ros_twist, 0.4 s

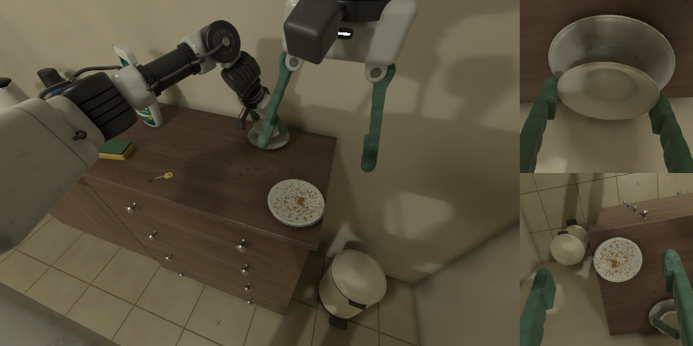R 433 32 1255, 0 0 -100, 0 100 0, 124. L 803 205 1011, 47 -17 -86, 34 94 0, 106. Camera 194 27 1446, 65 23 -73, 33 -94 0

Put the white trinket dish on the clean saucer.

right_twist: {linear: {x: 0.000, y: 0.000, z: 0.000}, angular: {x: 0.00, y: 0.00, z: 0.00}}
right_gripper: {position: 0.124}
left_twist: {linear: {x: 0.001, y: 0.002, z: -0.065}, angular: {x: 0.00, y: 0.00, z: 0.00}}
left_gripper: {position: 0.096}
